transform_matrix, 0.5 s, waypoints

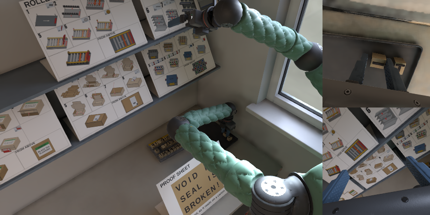R 590 441 945, 69 52 -51, 29 -84 -46, 110. L 853 108 29, 0 0 -100, -91 -41 0, 33. Base. Camera -372 644 1442, 74 -8 -67, -15 -99 -5
right matrix: 0.665 0.289 0.688 0.590 -0.170 -0.839 0.517 0.441 0.727 -0.461 -0.509 0.945; gripper: 0.110
left matrix: 0.414 -0.910 -0.001 0.853 -0.910 -0.414 0.000 0.108 0.000 0.001 -1.000 0.029; gripper: 0.033
base: 0.000 0.000 0.000

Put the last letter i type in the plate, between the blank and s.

right matrix: 0.665 0.289 0.688 0.589 -0.170 -0.839 0.517 0.440 0.727 -0.461 -0.509 0.945
left matrix: 0.414 -0.910 0.004 0.853 -0.910 -0.414 0.001 0.107 0.001 -0.004 -1.000 0.027; gripper: 0.000
